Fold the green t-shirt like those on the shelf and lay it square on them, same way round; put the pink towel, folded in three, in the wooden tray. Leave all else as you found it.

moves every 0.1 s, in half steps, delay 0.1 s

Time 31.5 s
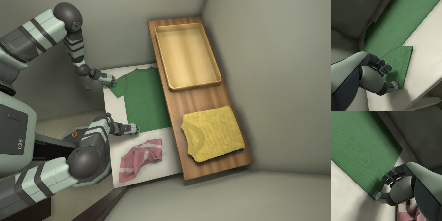C571 R474730295500600500597500522029t513518604i518560605m503560605r490561602e452628248 L435730365500600500402500478029t513482604i518440605m503440605r490440602e422617373

hold
L498498496
hold
R499500499 L499502499
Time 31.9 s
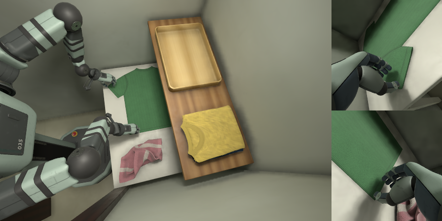C571 R474730295500600500597500522029t513518604i518560605m503560605r490561602e453628248 L435730364500600500402500478029t513482604i518440605m503440605r490440602e422617373

R497506500 L497508500
R497512500 L497514500
R497514500 L499514501
R497514500 L499514501
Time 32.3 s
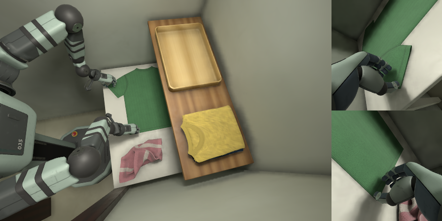C571 R474733295500600500597500522029t513518604i518560605m503560605r490561602e452630249 L435733365500600500402500478029t513482604i518440605m503440605r490440602e422620373

R497514500e501520496 L500514500
R497510500e502522491 L499510499
Re503510494 L499502499501498499500
hold
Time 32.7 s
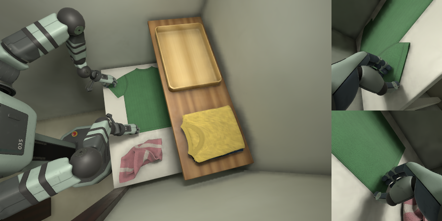C571 R474735295500600500597500522029t513518604i518560605m503560605r490561602e452633248 L436735365500600500403500477029t513482604i518440605m503440605r490440602e422622373

L496498499
hold
hold
hold
hold
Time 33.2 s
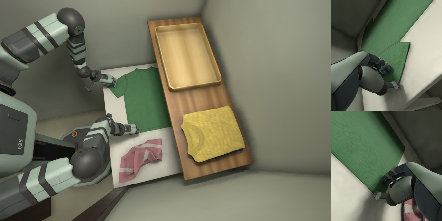C571 R474735295500600500597500522029t513518604i518560605m503560605r490561602e452633248 L435735365500600500403500477029t513482604i518440605m503440605r490440602e422623373

R499500499 L499500499
R499502499 L499502499
R499504499 L497504497
R500504497
R500504497 L500502497
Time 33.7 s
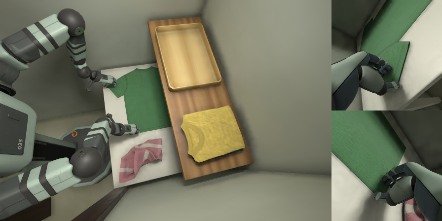C571 R474736296500600500597500522029t513518604i518560605m503560605r490561602e452634248 L435736365500600500403500477029t513482604i518440605m503440605r490440602e422623373

R498504496 L500502497
R497504497 L499502499
R499504499 L499502499
R499504499 L497504497
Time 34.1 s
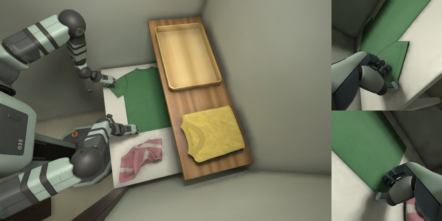C571 R474737295500600500597500522029t513518604i518560605m503560605r490561602e452635248 L436737365500600500403500477029t513482604i518440605m503440605r490440602e422624373

R497504497 L497504497
L499504499
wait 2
Lm500499501
Rm500500501
Rt500503500i500498500m500497500r500496500 Lt500497500i500502500m500502500r500504500
Rt500504500i500496500m500496500r500495500 Lt500496500i500504500m500504500r500505500
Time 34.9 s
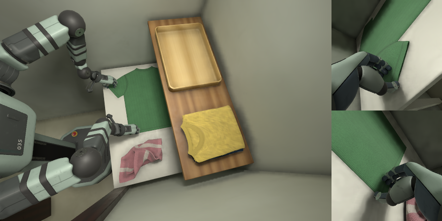C571 R474737295501600500597499522028t513519604i518560605m503560605r490560602e452635248 L436737365501600501403501477028t513481604i517441605m503441605r490440602e422625373

Rm500495500r500495500 Lm500504500r500505500
R497504497t500504500i500496500m500496500r500495500 Lt500496500i500504500m500504500r500505500
Ri500496500m500496500r500495500 Lt500497500i500504500m500504500r500505500
Rt500503500i500496500m500496500r500495500 Lt500497500m500504500r500505500
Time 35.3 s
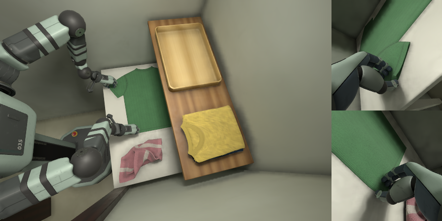C571 R474737295501600500597499522019t513523604i518555605m503555605r490553602e452635248 L436737365501600501403501477019t513477604i517445605m503445605r490447602e422625373

Rt500503500i500496500m500496500r500495500 Lt500497500i500504500m500504500r500505500
Rt500503500i500496500m500496500r500495500 L494502497t500497500i500504500m500504500r500505500
Rt499504500i500496500m500496500r500494500 Lt500496500m500504500r500505500
Ri500496500m500496500r500494500 Li500504500m500504500r500505500
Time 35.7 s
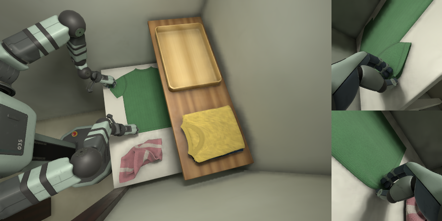C571 R474737296501600500597499522012t513526604i517551605m503551605r490547602e452635248 L436737365501600500403501477012t513474604i517449605m503450605r490453602e422625373

Rt500504500i500496500m500496500r500494500 L496504499t499496500i500504500m500504500r500505500
Rt500504500i500496500m500496500r500494500 Lt499496500m500504500r500505500
Rt500504500i500495500m500496500r500494500 Lt500496500i500504500m500504500r500506500
Rt500504500i500495500m500495500 Lt500496500i500504500m500504500
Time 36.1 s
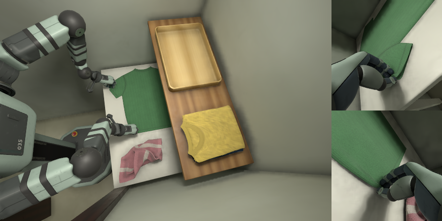C571 R474737295501600500597499522004t513530604i517547605m503547605r489540603e452635248 L436737365501600500403501477004t513470604i517453605m503454605r489459603e422625373

Rt500505500i500495500m500495500 Lt500495500m500504500
Rt500505500i500494499m500495500 Lt500495500i500504500m500504500
Rt500506500i500494499m500494500 Lt500494500i500504500m500505500
Rt500504499i500493498 Lt500493499i500505499m500505500
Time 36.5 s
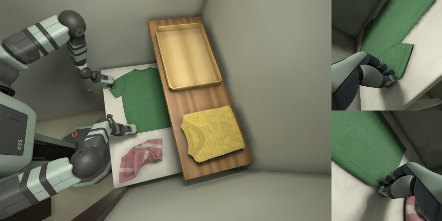C571 R474737296501600500597499522000t513531606i518544606m503543606r490538603e452635248 L436737365501600500403501477000t513468605i517456606m503457606r490461602e422625373

Rt501518493i499490496m500495497 L493504499t500495500i500506499m500506500
Rt504532484i498482491m501491494 Lt500488496m500503498
R496504496t506541475i497476487m502488492 Lt502474489i499514494m501507496
Rt506540476i497476487m502488493 L496504499t505459479i497522489m502512493
